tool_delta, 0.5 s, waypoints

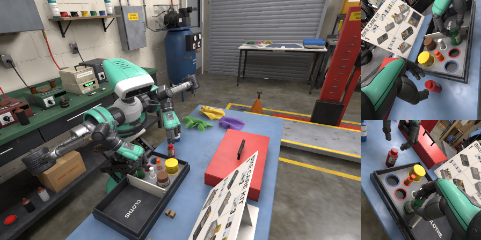R -211 568 619, 2 100 2, 100 -2 0, 14, tips 15 31 125, 25 61 126, 7 60 125, -10 43 56, -22 42 51. L -81 546 777, 0 100 0, -27 0 96, 32, tips 15 -23 124, 24 -70 125, 6 -71 125, -10 -40 66, -21 -39 60. Base. Camera 663, -3 49 87, 100 5 0

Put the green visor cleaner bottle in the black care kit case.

R500500506500500500486t503514496i497490496m500495498r500500500l501499501 L500499500499500501501t500500500i500500500m500501500r500500500l501501500 B500500500
